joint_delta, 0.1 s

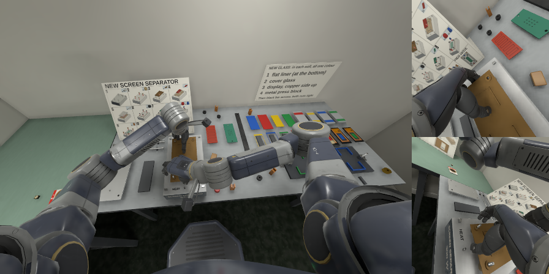R joints 25 70 -108 122 21 -53 61, 328 87 102, 11 21 -97, 54 81 23, 63, tips 13 8 124, 24 86 125, 6 86 125, -10 40 66, -21 39 59. L joints 20 59 -70 94 36 -101 55, 480 54 104, -25 8 -96, -97 1 25, 58, tips 15 -7 124, 24 -81 126, 6 -79 125, -10 -40 66, -21 -39 60. Torso joints 567. Base. Head -6 52. Camera 107 -7 622, 62 -6 -78, -10 -99 0

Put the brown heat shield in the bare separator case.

R503503498493499509492485t489511498i500500500m500501500r500500500l500500500 L500497497502499501500501t500500500i499504500m500493501r500500501l500500500 B500500500
